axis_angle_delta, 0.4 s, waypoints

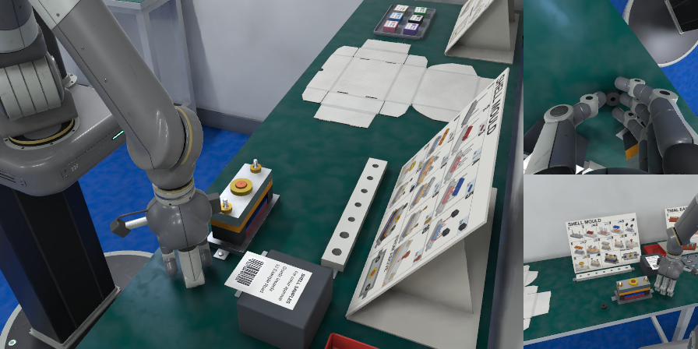R 466 -93 27, -3 3 -100, -72 70 5, 22, tips 0 -20 174, 30 15 176, 0 26 179, -30 14 176. Camera 870 -525 670, -40 68 -61, 88 47 -5

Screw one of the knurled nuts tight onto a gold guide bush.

position: 0.1 0.1 7.8; rotation: 0.34 -0.01 0.94 1.0; gripper: 0.9; thumb: 0.0 -0.2 0.1; index: 0.0 0.5 0.1; middle: 0.0 -0.7 -0.1; ring: 0.0 0.6 0.2
